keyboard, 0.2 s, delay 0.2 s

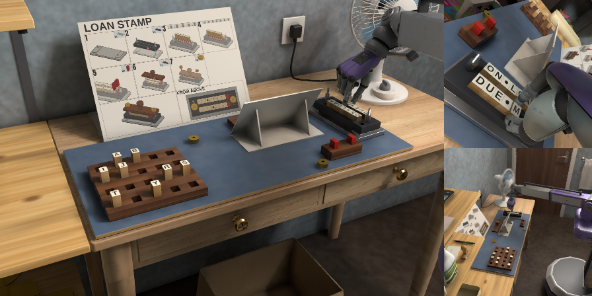R 346 502 1124, -9 100 5, -87 -5 -49, 0, tips 15 36 122, 15 66 123, 7 32 70, -8 29 64, -17 31 56. Base. Camera 566, 1 50 87, 100 -1 0

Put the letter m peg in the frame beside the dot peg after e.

> a17 r17 s1 e3 z3 thumb 0 -4 0 index 0 4 0
